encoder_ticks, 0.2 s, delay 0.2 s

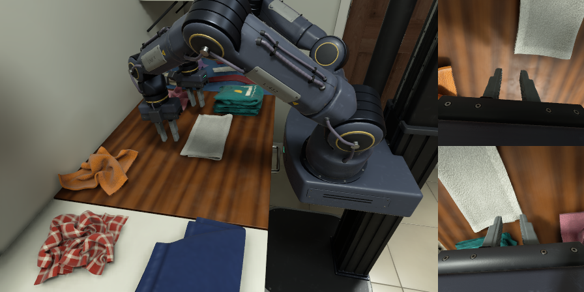R joints 19 58 47 84 -56 79 -30, 504 -132 878, -15 0 -99, 95 -26 -15, 28. L joints 1 52 21 79 -35 70 -56, 523 108 888, -14 -1 -99, -99 -1 14, 29. Torso joints 503. Base. Camera 229 719 1349, 18 -78 -61, -98 -21 -3
2258,2704,2585,3007,1411,2945,1710,28,2054,2637,2284,2944,1648,2840,1415,29,503,0,0,2048

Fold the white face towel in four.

2285,2740,2583,2989,1387,2941,1557,28,2024,2686,2272,2955,1640,2813,1457,29,503,0,0,2048
